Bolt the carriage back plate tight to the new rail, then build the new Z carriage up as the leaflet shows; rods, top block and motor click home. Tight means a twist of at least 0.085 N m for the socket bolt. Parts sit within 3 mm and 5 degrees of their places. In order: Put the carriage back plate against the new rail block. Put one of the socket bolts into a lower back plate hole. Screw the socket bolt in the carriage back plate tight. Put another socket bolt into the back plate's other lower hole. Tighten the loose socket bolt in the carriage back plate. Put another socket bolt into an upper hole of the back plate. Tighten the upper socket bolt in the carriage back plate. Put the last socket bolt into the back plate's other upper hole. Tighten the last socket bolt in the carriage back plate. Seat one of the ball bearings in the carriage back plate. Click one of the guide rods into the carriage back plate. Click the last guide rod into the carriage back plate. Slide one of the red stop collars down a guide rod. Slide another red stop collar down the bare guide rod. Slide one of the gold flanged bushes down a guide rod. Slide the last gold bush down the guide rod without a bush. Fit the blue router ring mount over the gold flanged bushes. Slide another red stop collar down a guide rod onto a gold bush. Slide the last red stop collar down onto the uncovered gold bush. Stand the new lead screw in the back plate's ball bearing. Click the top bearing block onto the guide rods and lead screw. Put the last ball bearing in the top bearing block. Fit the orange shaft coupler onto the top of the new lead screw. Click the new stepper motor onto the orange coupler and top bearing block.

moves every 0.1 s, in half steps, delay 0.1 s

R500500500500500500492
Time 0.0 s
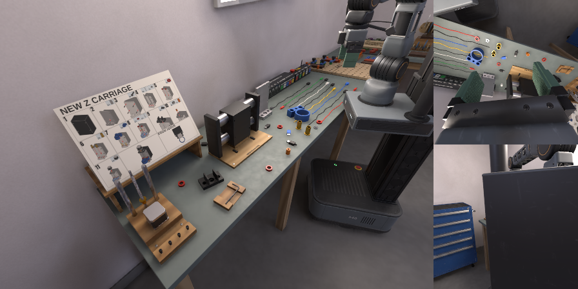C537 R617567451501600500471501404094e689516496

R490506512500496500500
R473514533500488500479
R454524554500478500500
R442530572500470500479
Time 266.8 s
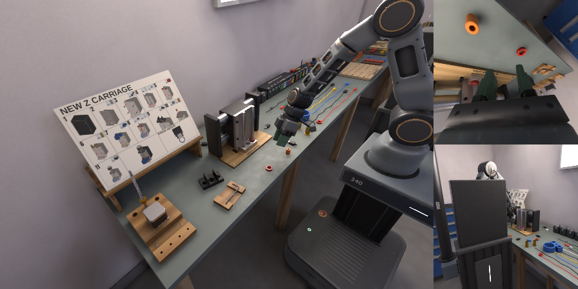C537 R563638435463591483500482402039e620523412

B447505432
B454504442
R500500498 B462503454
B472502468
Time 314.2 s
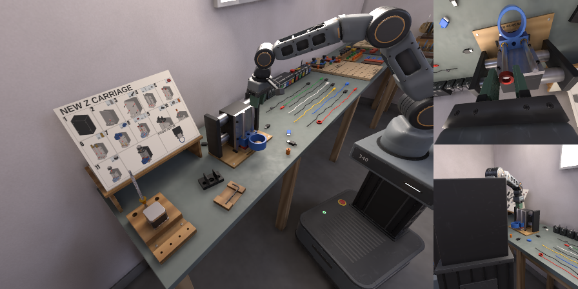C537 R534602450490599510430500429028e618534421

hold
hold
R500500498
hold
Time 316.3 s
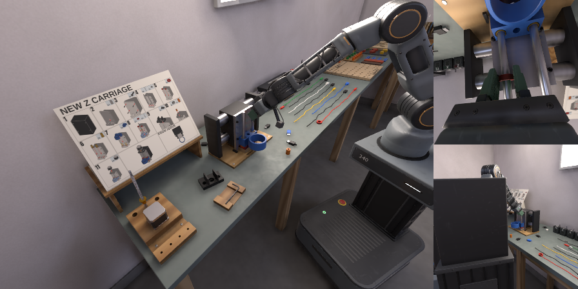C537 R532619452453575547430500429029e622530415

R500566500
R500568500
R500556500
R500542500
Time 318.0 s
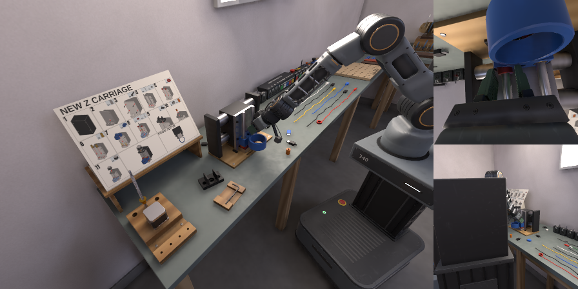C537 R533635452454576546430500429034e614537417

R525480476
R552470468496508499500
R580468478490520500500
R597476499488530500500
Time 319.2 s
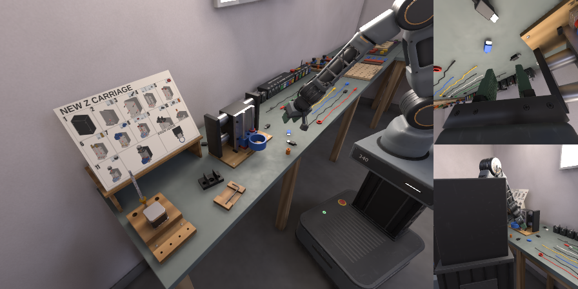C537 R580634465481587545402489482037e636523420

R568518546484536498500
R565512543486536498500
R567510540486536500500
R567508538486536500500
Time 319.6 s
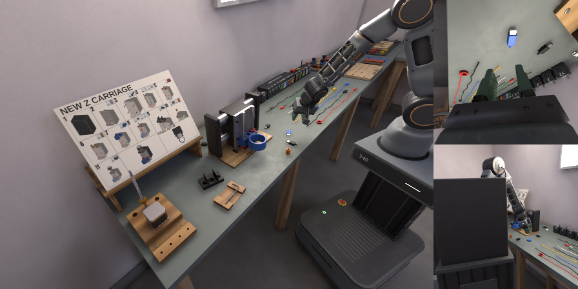C537 R592637473492592539401488506037e638523424

R569510538486536500500
R568512536486536498500
R568518536486536498500
R566522536486536498500
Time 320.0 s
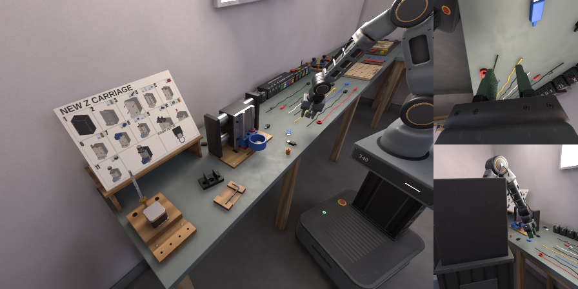C537 R607639481501595530406490533037e642523430

R566526536486536500500
R566530536486534500500
R566534534486534500500
R555536530488532498500
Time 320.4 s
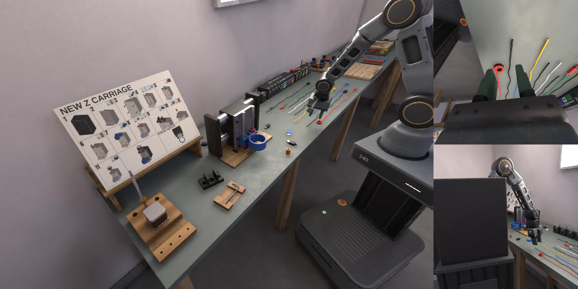C537 R622646489507598517420496560037e644527441

R540538522490526500500
R524530511494518499500
R510516502
R502502500500502500500
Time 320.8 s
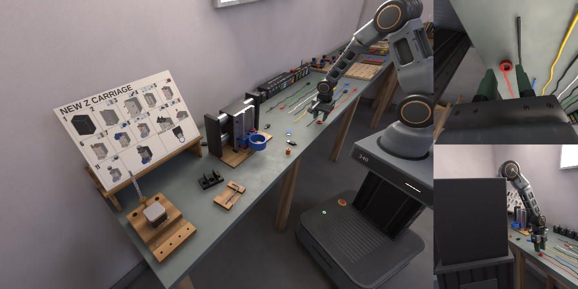C537 R628652492510599510429500570037e644531447

hold
hold
R498516500
R496530501
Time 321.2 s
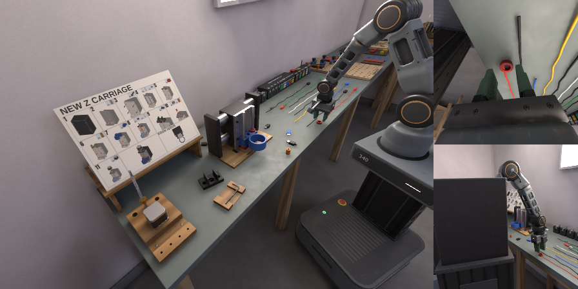C537 R628652492510599510429500571037e645530447

R496536503
R498532500
R500520500
hold
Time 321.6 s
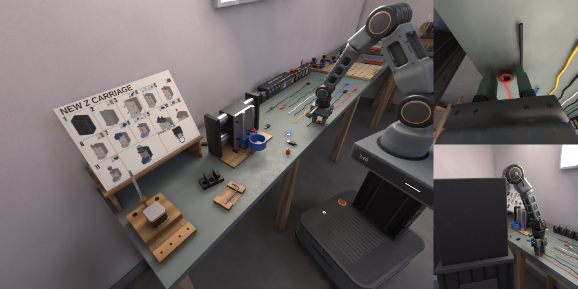C537 R628659492510599510429500570037e642535451

hold
R500502500500500500503
R500502500500500500497
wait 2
R502502498500500500497
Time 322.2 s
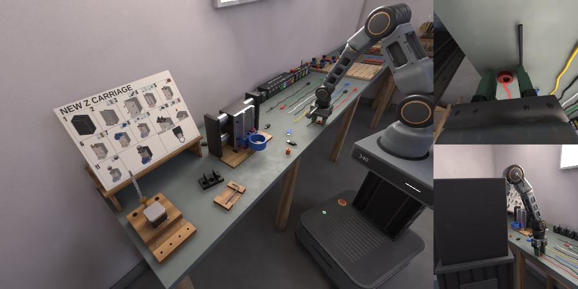C537 R628659492510599510429500570040e642535452

hold
R498502502500500500497
hold
R500502500500500500497
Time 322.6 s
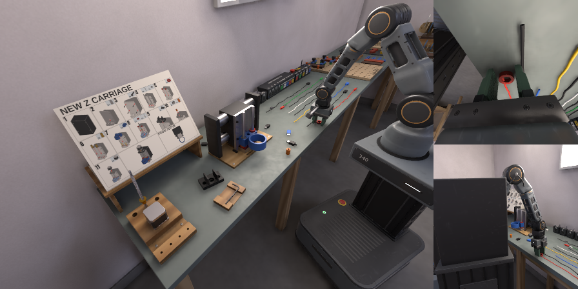C537 R628659492510599510429500570037e642535452

hold
hold
R500500500500500500497
R500500500
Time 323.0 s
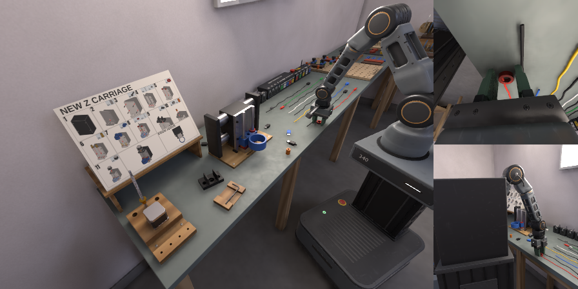C537 R628659492510599509429500570034e642535452

hold
hold
R500500500500500500497
hold
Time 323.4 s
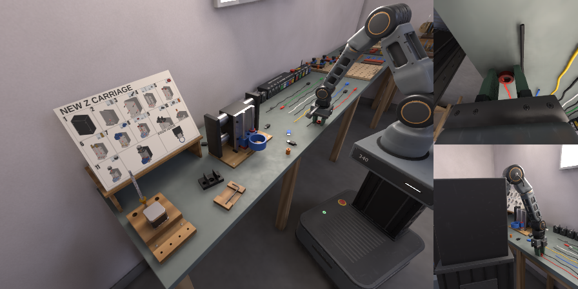C537 R628659492510599510429500570028e642535452

R500500500500500500497
hold
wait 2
R496474499500496500500
R489446496500490500500
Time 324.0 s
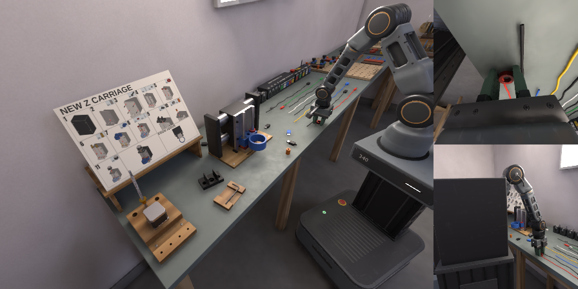C537 R628659492510599509429500570028e642535452

R467430481502478500500
R445430468500470500500
R427438457500466500500
R420446452500464500500
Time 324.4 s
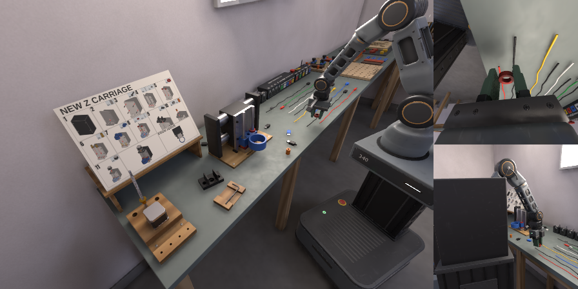C537 R617643486507599512416500554028e643526439

R416452450500464500500
R414454452498462500500
R414458452498462500500
R414458452500462500500
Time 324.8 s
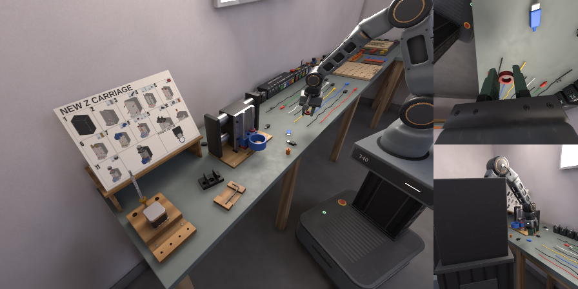C537 R599634476504599513404500529028e641523429

R416458450500462500500
R419458450500462500500
R419460448498464500500
R419458446498464500500
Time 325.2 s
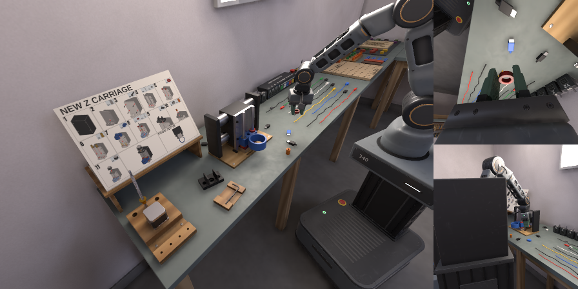C537 R584626467501599514400500505028e639522425

R421458445500462500500
R421458445500462502500
R417460446498462500500
R415458446498462500500
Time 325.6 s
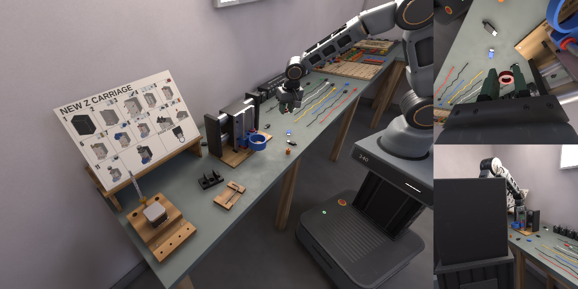C537 R567617455497599514402500478028e635523420

R413458449500464500500
R412458453500464502500
R407462460500464502500
R402464466500466500500
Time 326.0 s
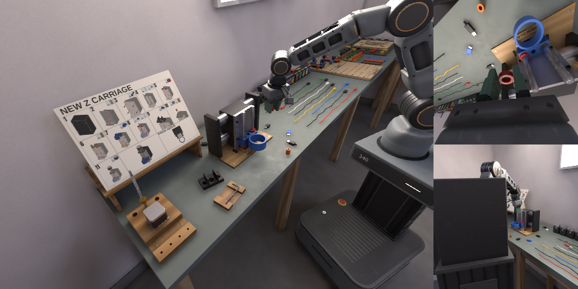C537 R546607444493599512414500450028e626528417

R399468473500468500500
R402474479500468500500
R423490487500474502500
R446504494498482502500
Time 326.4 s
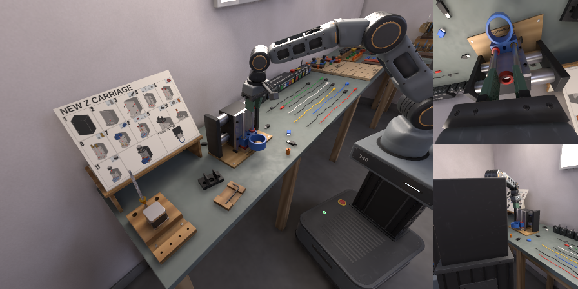C537 R526602440491599510427501432028e612538417

R473506498
R490502502500498500500
hold
hold
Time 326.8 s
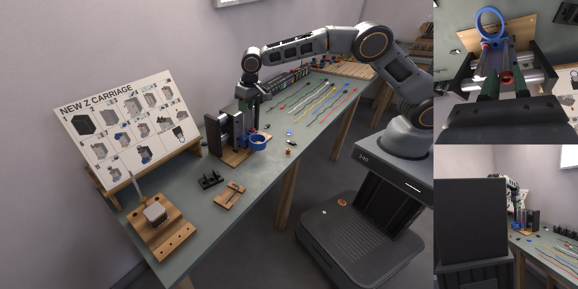C537 R522603439491599509430500429028e609541418

R498512502
R496522503
R496530503
R498530502500500502500
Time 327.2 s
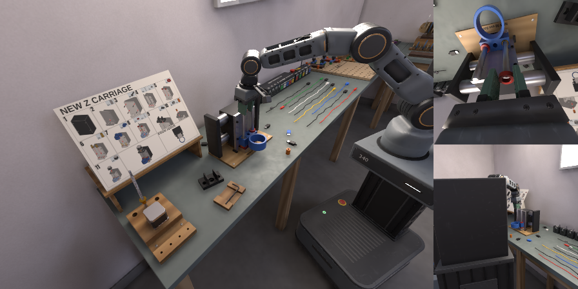C537 R522606440491599509430500429028e609542418

R500526500505500507500
R500522500512500512500
R500518500519500517500
R498514502524500523500
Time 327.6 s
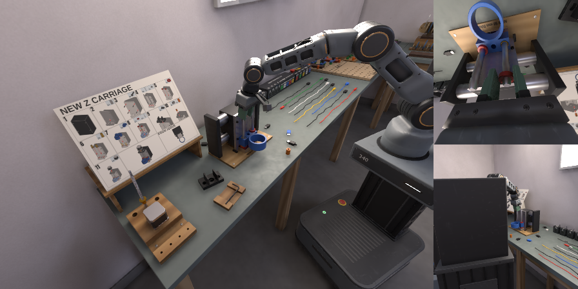C537 R522612440483597517430500429028e610540416

R498514502526500526500
R498514502527500528500
R498516502526500526500
R498514502524500527500
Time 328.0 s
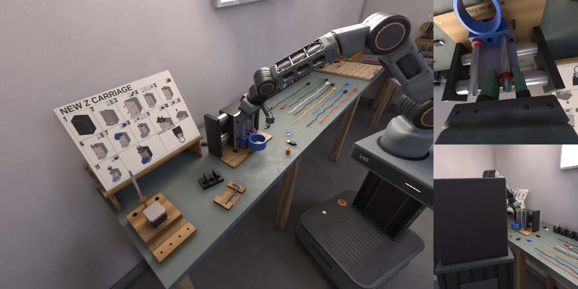C537 R521614440467588533430500429028e614536413

R498516502524500525500
R498520502522500523500
R498536500
R498556500500500500500
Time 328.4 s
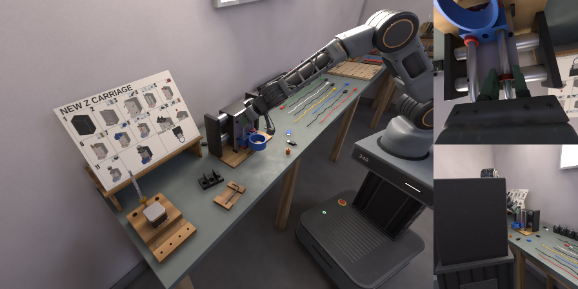C537 R521619440452574547430500429028e615534411

R498566500
R498566500
R500556500
R500540500
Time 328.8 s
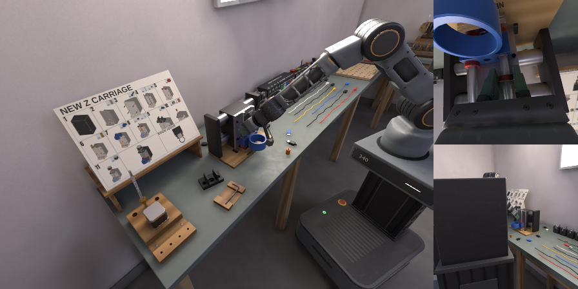C537 R521631441453576546430500429028e610539411

R500520500
R500506500
hold
hold
R500500500500500500506
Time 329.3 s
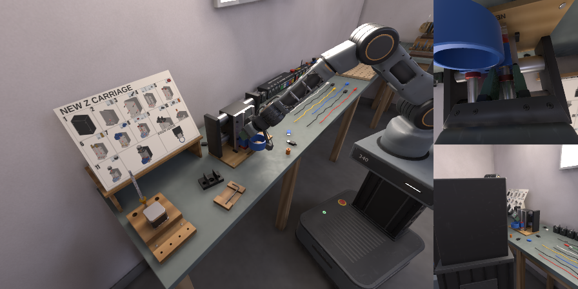C537 R521635441453576546430500429028e608541411

hold
hold
hold
R502498498
R516486485
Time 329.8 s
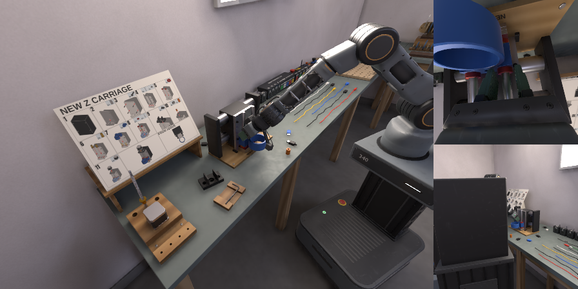C537 R521635440453576546430500429034e608541411

R528474469500500498497
R528464459495500493500
R519460455488500488500
R505450451481502481497
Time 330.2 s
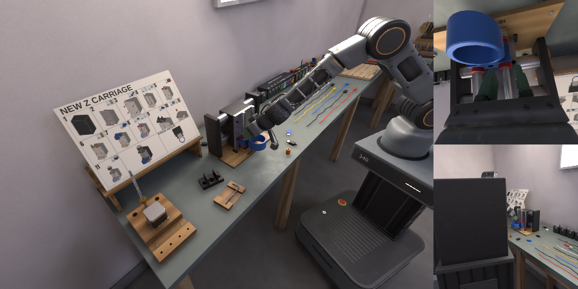C537 R526630435455577545430500429031e613537409

R492440451476502475500
R483442454473500472497
R476448463471498472500
R473452470471500472497
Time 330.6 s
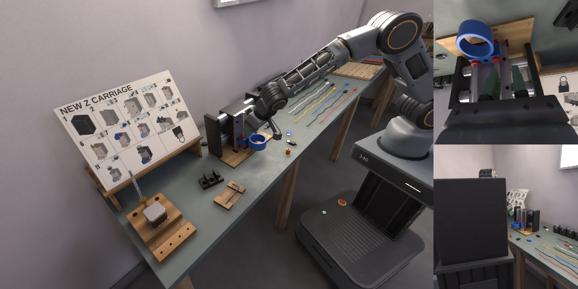C537 R525619425469589532429500429025e615534407

R474450474471500472500
R477444471473500472497
R481438470474500474500
R490442475479500479500
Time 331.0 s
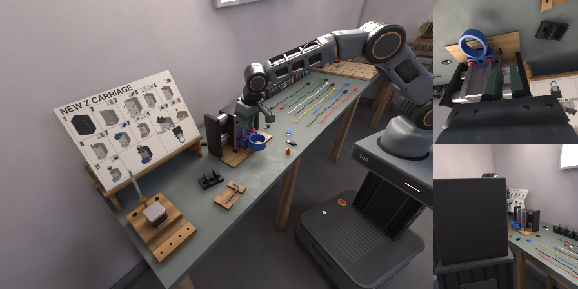C537 R519608419488598513429500429019e608541409

R498452484483500484500
R501472494
R502492498497500496500
hold
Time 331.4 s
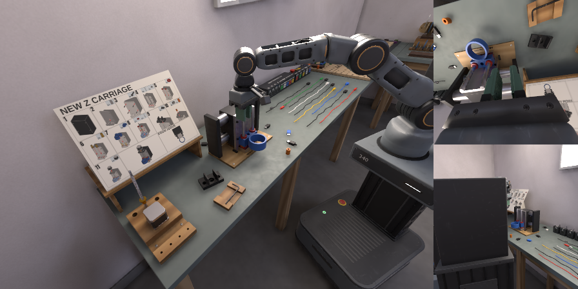C537 R518598415499600500429500429019e603548410

hold
B501500501
B506500512
B514500529
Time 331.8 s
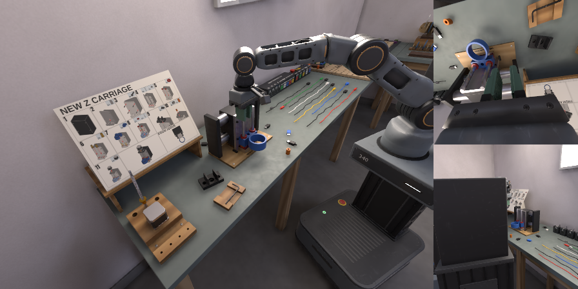C537 R518598414500600500430500429019e602548409

R497500496 B521501544
B523501546
R500500498 B518501535
B509500514
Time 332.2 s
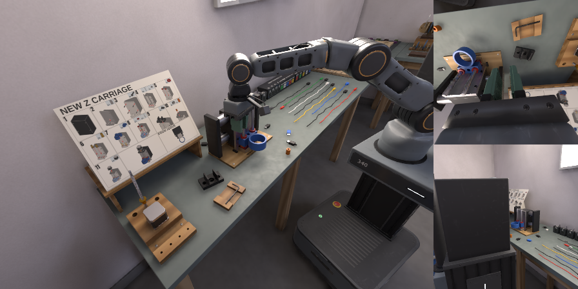C537 R511598391500600500439500421019e596548395

R501500506 B507500500
R501498506 B514500493
B526500493
B537500492
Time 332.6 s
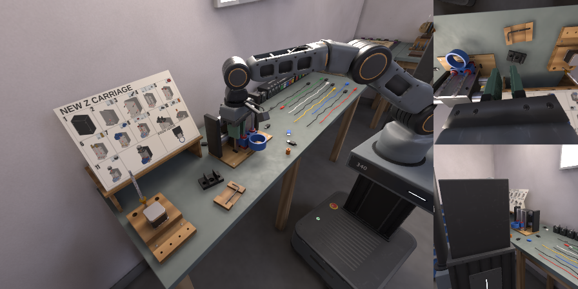C537 R509598388500600500439500421019e593548394

B546500491
B553500490
B559499489
B564499487
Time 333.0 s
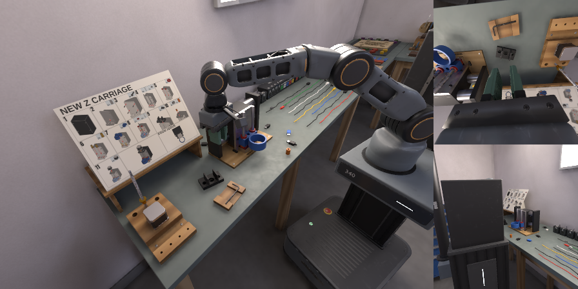C537 R492598382500600500437500422019e577548385

B568499487
B570499488
B570499488
B568499488
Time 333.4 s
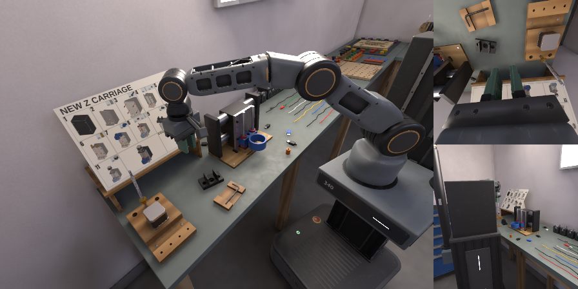C537 R468598374500600500434500425019e552548374

B565499489
B560499489
B553500491
B545500493
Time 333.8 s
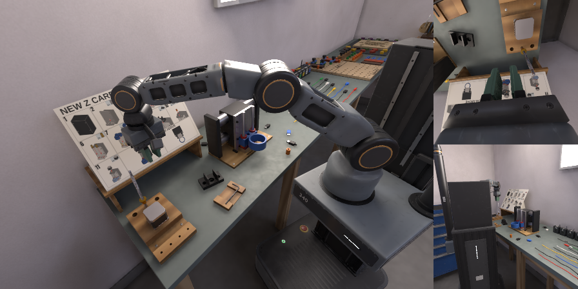C537 R440598366500600500431500427019e523548362

B536500493
B526500494
B515500497
hold
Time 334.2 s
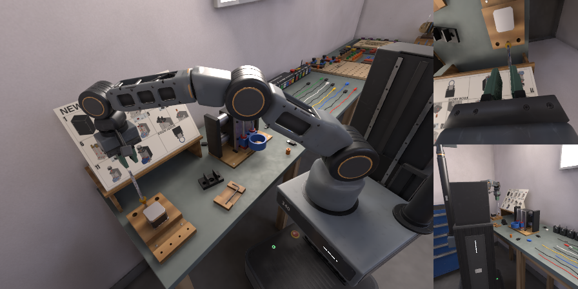C537 R428598362500600500430500428019e513548358

hold
hold
hold
R496512501
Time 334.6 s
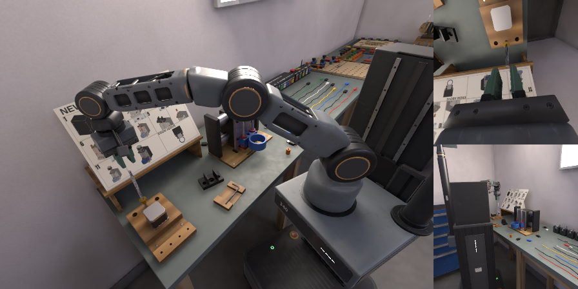C537 R427598362500600500430500428019e512548358

R496522503
R496530503
R498528500500502500500
R500518500
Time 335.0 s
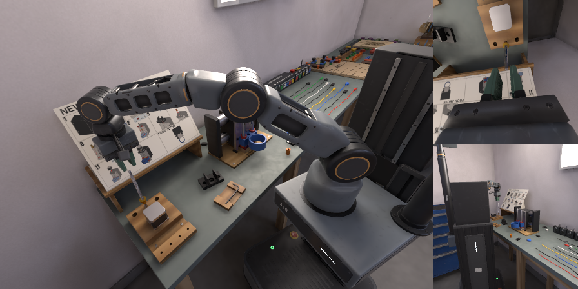C537 R427602362500600500430500428019e512549358

hold
hold
hold
R498526500
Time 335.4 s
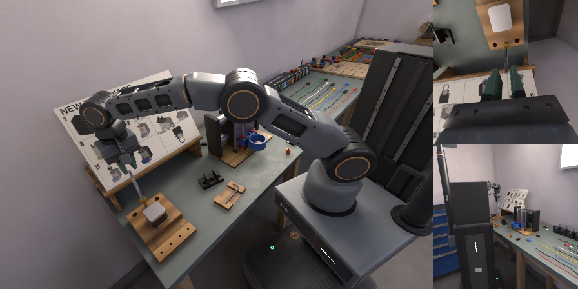C537 R427604362500600500430500429019e512549358

R498552500
R498566500
R498558500
R500534500
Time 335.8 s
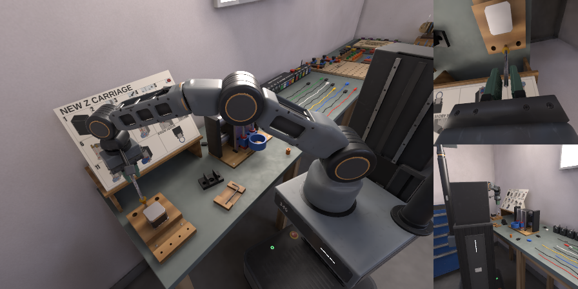C537 R427616362500600500430500429019e510551358

R500512500
hold
R500500500500500500496
hold
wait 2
